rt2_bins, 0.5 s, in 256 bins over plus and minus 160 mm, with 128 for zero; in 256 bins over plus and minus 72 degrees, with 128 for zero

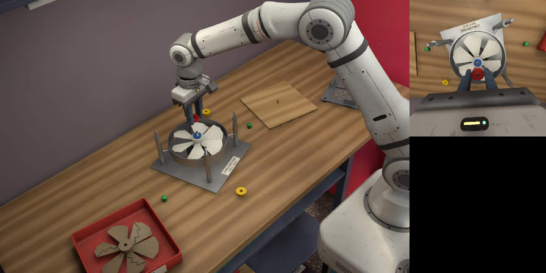R 600 218 163, 1 0 -100, -15 99 0, 29. Camera -188 773 941, 60 -44 -66, -66 -75 -9

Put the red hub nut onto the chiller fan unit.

0 127 127 102 128 128 128 210
